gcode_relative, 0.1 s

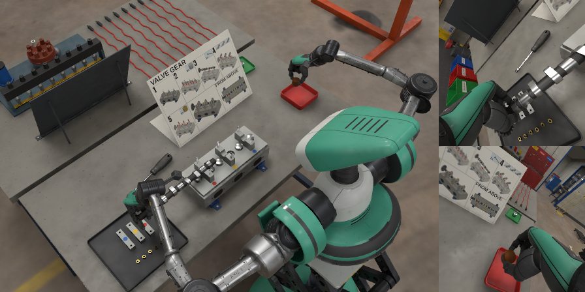R 542 -355 145, -1 10 -99, 100 0 -1, 13, tips 15 27 124, 16 66 125, 7 44 63, -10 42 56, -22 42 51. L 441 445 133, -21 13 -97, -98 -5 21, 2, tips 15 -34 124, 16 -58 126, 7 -45 63, -10 -43 56, -22 -42 51. Base. Camera -257 697 1404, 47 -38 -80, -65 -76 -2

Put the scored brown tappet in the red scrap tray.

T1 G91 G1 X3.4 Y-14.4 Z-13.9 A0.0 B0.0 C0.0 S0.0
T2 G91 G1 X0.0 Y0.0 Z0.0 A0.0 B0.0 C0.0 S0.0
